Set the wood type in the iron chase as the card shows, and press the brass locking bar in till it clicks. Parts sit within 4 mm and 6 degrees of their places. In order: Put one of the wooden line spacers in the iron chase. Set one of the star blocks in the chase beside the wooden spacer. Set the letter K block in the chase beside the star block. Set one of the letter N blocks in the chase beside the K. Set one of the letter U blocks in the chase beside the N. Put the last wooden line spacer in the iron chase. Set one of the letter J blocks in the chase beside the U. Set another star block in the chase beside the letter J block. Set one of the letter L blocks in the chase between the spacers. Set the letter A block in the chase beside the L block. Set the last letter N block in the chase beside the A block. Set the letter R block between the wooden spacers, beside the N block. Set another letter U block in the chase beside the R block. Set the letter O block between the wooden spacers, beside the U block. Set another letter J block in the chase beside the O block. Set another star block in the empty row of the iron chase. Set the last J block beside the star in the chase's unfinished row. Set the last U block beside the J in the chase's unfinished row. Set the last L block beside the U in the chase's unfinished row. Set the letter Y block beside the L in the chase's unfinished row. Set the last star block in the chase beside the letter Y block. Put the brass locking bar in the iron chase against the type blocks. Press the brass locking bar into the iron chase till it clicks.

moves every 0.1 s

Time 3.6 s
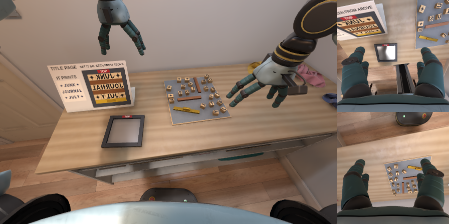C553 R563570317500600500400500502112t519434631i519566631m481566631r481434631e615528262 L456552361500600500600500498112t519566631i519434631m481434631r481566631e423511293 E501553

R499499499 L499500499
R499497499 L499497499
R499490499e499490501 L499490498e502492501
R500480499e499482501 L499480498e502483501
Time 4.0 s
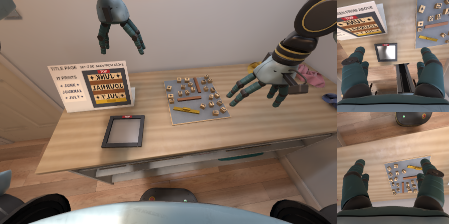C553 R563570317500600500400500502112t519434631i519566631m481566631r481434631e615529262 L456551361500600500600500498112t519566631i519434631m481434631r481566631e423511293 E501553

R500472498e499475501 L499473498e502476501
R499470498e499473501 L499470498e503475502
R499473499e499474502 L500473499e502475502
R499480499e500476501 L500480499e500477502
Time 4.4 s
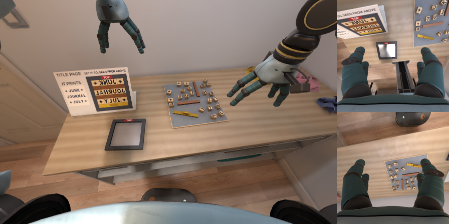C553 R563569317500600500400500502112t519434631i519566631m481566631r481434631e615529262 L456550361500600500600500498112t519566631i519434631m481434631r481566631e423512293 E501553

hold
hold
hold
hold
B500500501
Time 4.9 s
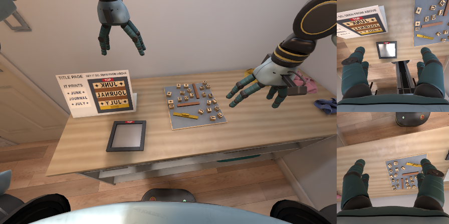C553 R563571317500600500400500502112t519434631i519566631m481566631r481434631e615528262 L456552361500600500600500498112t519566631i519434631m481434631r481566631e423511293 E501553

B500499507
B501497517
R499499499 B502495529
B503493539
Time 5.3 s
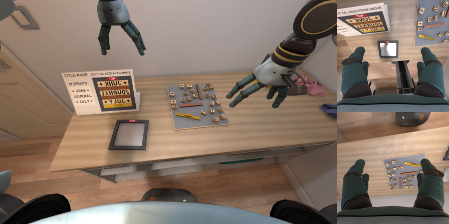C553 R563570317500600500400500502112t519434631i519566631m481566631r481434631e615528262 L456552361500600500600500498112t519566631i519434631m481434631r481566631e423511293 E501553

B504491549
B505490557
B505489564
R499499499 B505488570
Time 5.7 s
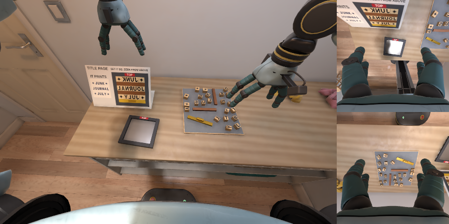C553 R563570317500600500400500502112t519434631i519566631m481566631r481434631e614528265 L456552361500600500600500498112t519566631i519434631m481434631r481566631e421511291 E501553

B506487575
B506487578
B506486580
B506486580
